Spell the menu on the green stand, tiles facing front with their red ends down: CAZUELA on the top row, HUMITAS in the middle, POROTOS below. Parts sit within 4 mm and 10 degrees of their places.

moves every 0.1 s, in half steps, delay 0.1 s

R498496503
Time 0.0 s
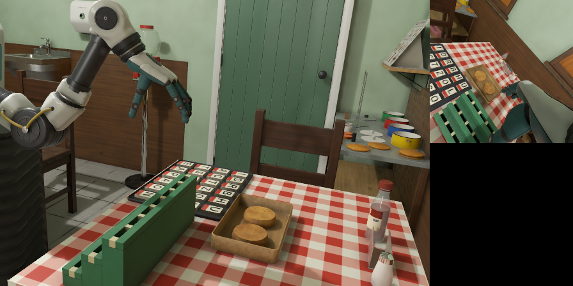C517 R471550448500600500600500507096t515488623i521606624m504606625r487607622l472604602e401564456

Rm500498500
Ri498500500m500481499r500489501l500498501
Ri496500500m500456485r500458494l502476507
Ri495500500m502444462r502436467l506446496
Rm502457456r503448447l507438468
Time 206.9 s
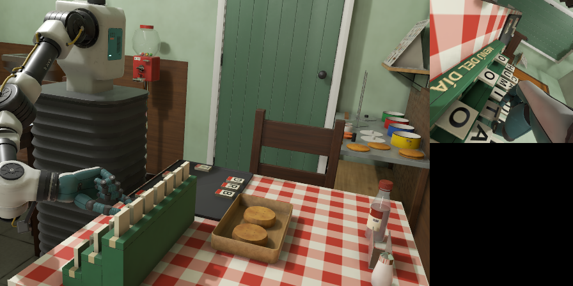C517 R456596425593519469531502595020t515521624i515568625m507545564r490543557l478541552e371559482

hold
R498494506
hold
hold
hold
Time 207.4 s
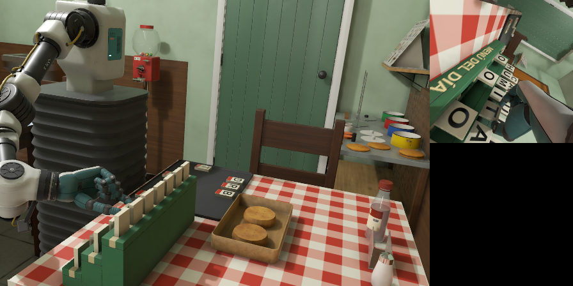C517 R456596425593520469531502595020t515521624i515568625m507545564r490543557l478541552e370559482

Rt501505499i501496499
R496492505t500499500i500499500
R491488505t500498500i500502500
R484482508t500496500i500504500
R474474510498500499500t500493500i500510500m500499503r500500502l500500501
R469470517499500502500t500496500m500499506r500498504l501498503
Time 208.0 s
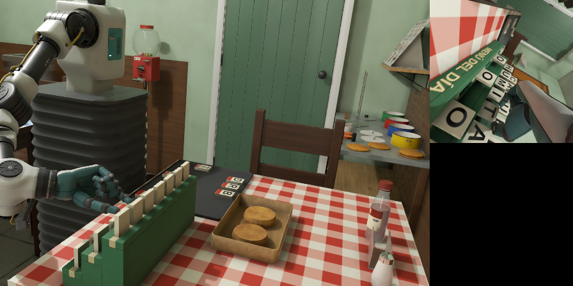C517 R455594426593520469531502595025t515518624i515570625m507545564r490543557l478541552e365557481

R475472526502498504500i500506500m500500506r500500504l500499503
R489480537505496509500m500500506r500498505l501498505
R508494555509492517500t500501500m500500505r500499505
R522502570513490525500l501499504
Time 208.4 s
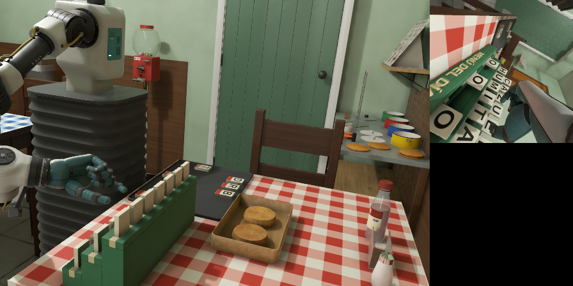C517 R451590431593524471529502596031t515515624i515578625m507544571r490541562l478539556e355548479

R531508587515488532500
R535512595517488536500r500500501
R537512605517488536500
R538510611516490538500
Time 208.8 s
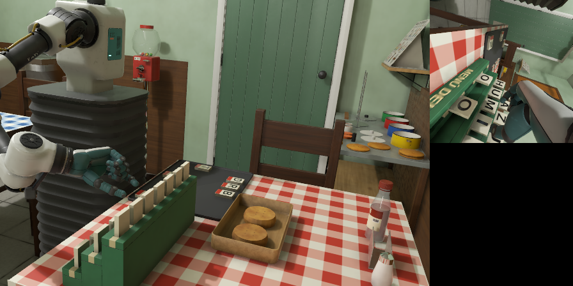C517 R456594448587546482522497598030t515515624i515578625m507544574r490541565l479539559e354545478

R534510615516492538500
R532510616515494539500
R529510616513496538500
R526512616513496538500
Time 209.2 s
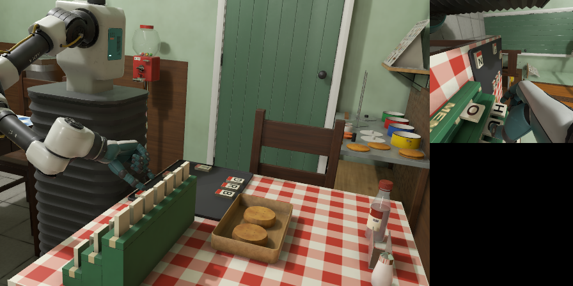C517 R463597470573568491518493598030t515515624i515578625m507544574r490541566l479539559e357550479

R524516615513498538500
R525520618512500540500
R528522618509502540500
R528522618509504540500
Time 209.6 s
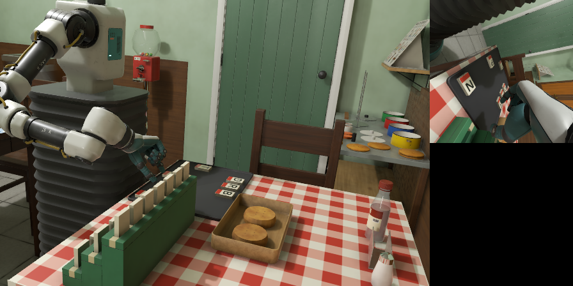C517 R467602492554584498520490598030t515515624i515578625m507544574r490541566l479539559e366564487

R528520618508504542500
R526518619508504542500
R526516619507506543500
R526518616505506542500
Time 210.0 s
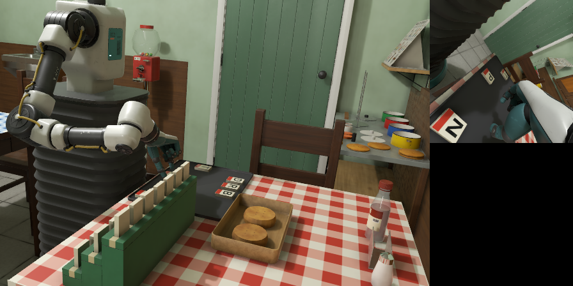C517 R471607515529596501525491596030t515515624i515578625m507544574r490541566l479539559e383580503

R524518610505506539500
R520520599504506534500
R515520578504504528500
R510524559501502521500
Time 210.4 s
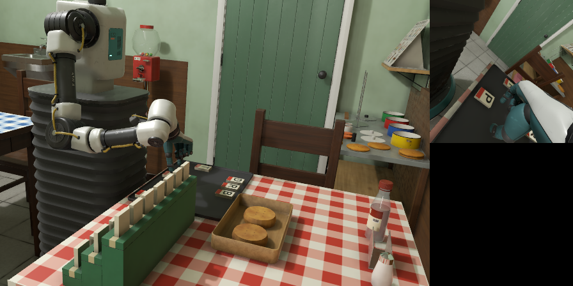C517 R474611536504600503531496595030t515515624i515578625m507544574r490541566l479539559e397587522

R507532533501502511500
R502536517
R499526504
R499508502500500500500
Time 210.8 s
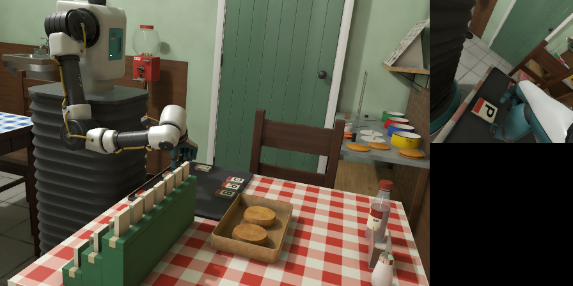C517 R475618542497600504532497595030t515515624i515578625m507544574r490541566l479539559e399588527

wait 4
R499498502
R500498500
hold
R500498500
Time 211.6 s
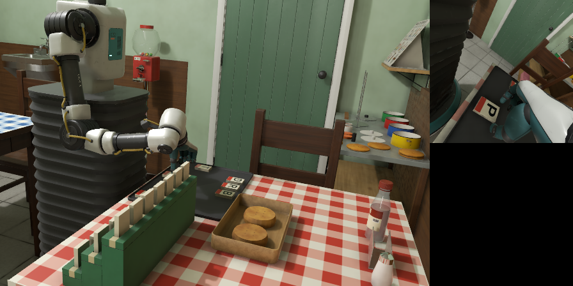C517 R475618541497600504532497595030t515515624i515578625m507544574r490541566l479539559e399588527

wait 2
R499512504t500505500i500495500
R498524506
R498522506i500495500
R500508503498498499500t500504500i500495500
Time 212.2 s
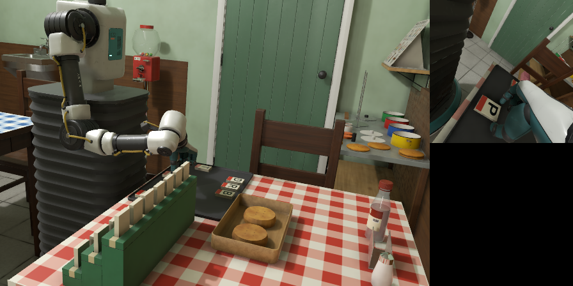C517 R475622542497600504532497595025t515519624i515574625m507544574r490541566l479539559e398588528

Ri500495500
R500500503t500504500i500495500
Rt499504500i500495500
Rt499500500i500499500
